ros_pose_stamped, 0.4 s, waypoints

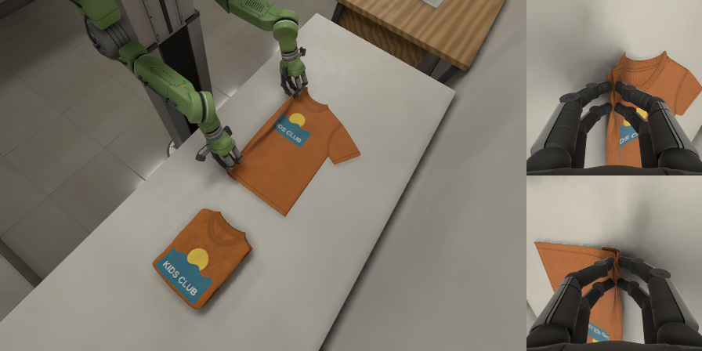R 353 -201 840, 39 0 -92, -92 -1 -39, 1, tips 18 -4 146, 18 12 146, -18 10 147, -18 -7 147. L 352 203 841, 38 0 -92, 92 0 38, 1, tips 18 6 147, 18 -11 146, -18 -10 147, -18 7 147. Base. Camera 600 -449 1622, -16 34 -93, 80 60 8
right_pose: {position: {x: 0.3535, y: -0.2010, z: 0.8405}, orientation: {x: -0.696, y: 0.690, z: -0.143, w: 0.139}}
right_gripper: {position: 0.0005}
right_thumb: {thumb_x: 0.0180, thumb_y: -0.0043, thumb_z: 0.1464}
right_index: {index_x: 0.0184, index_y: 0.0122, index_z: 0.1460}
right_middle: {middle_x: -0.0184, middle_y: 0.0104, middle_z: 0.1468}
right_ring: {ring_x: -0.0184, ring_y: -0.0068, ring_z: 0.1469}
left_pose: {position: {x: 0.3522, y: 0.2034, z: 0.8411}, orientation: {x: 0.694, y: 0.693, z: 0.137, w: 0.139}}
left_gripper: {position: 0.0011}
left_thumb: {thumb_x: 0.0185, thumb_y: 0.0065, thumb_z: 0.1469}
left_index: {index_x: 0.0184, index_y: -0.0107, index_z: 0.1463}
left_middle: {middle_x: -0.0184, middle_y: -0.0100, middle_z: 0.1466}
left_ring: {ring_x: -0.0184, ring_y: 0.0073, ring_z: 0.1471}
base: {forward: 0.0000, left: 0.0000, turn_left: 0.000}

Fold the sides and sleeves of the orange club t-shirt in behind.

right_pose: {position: {x: 0.3327, y: -0.2011, z: 0.8276}, orientation: {x: -0.691, y: 0.686, z: -0.164, w: 0.160}}
right_gripper: {position: 0.0000}
right_thumb: {thumb_x: 0.0181, thumb_y: 0.0218, thumb_z: 0.1294}
right_index: {index_x: 0.0184, index_y: -0.0256, index_z: 0.1225}
right_middle: {middle_x: -0.0184, middle_y: -0.0270, middle_z: 0.1217}
right_ring: {ring_x: -0.0184, ring_y: 0.0310, ring_z: 0.1200}
left_pose: {position: {x: 0.3319, y: 0.2041, z: 0.8282}, orientation: {x: 0.689, y: 0.688, z: 0.160, w: 0.161}}
left_gripper: {position: 0.0000}
left_thumb: {thumb_x: 0.0184, thumb_y: -0.0209, thumb_z: 0.1297}
left_index: {index_x: 0.0184, index_y: 0.0276, index_z: 0.1212}
left_middle: {middle_x: -0.0184, middle_y: 0.0281, middle_z: 0.1214}
left_ring: {ring_x: -0.0184, ring_y: -0.0306, ring_z: 0.1204}
base: {forward: 0.0001, left: 0.0000, turn_left: 0.000}
